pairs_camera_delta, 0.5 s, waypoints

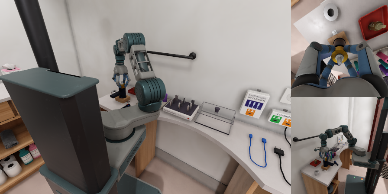R -187 -99 1056, -1 88 47, 96 15 -25, 42, tips 0 -30 156, 31 0 157, 0 31 157, -30 0 157. Base. Camera 1351, 1 -88 -47

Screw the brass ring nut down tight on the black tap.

position x=+0 y=+0 z=-1 rotation rx=-0.7 ry=+28.2 rz=+15.1 grip=-15 thumb thumb_x=+0 thumb_y=+17 thumb_z=-7 index index_x=-30 index_y=+0 index_z=-15 middle middle_x=+2 middle_y=-29 middle_z=-15 ring ring_x=+30 ring_y=+0 ring_z=-15 | base forward=+0 left=+0 turn_left=+0.0
